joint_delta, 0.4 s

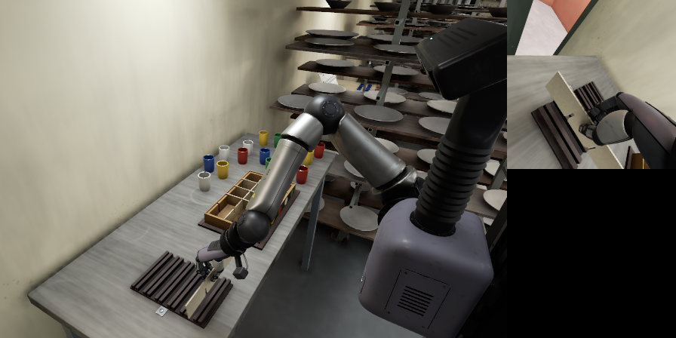R joints 130 4 48 113 -110 -44 107, 451 92 99, 0 0 -100, 97 22 0, 0, tips 14 35 104, 18 48 105, 4 45 102, -10 44 101. Torso joints 769. Base. Camera 150 493 696, 38 -77 -50, -89 -46 4

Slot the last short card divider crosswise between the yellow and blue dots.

R534561471529540448541500t500505498i500497499m500498499r500500500 B500500500
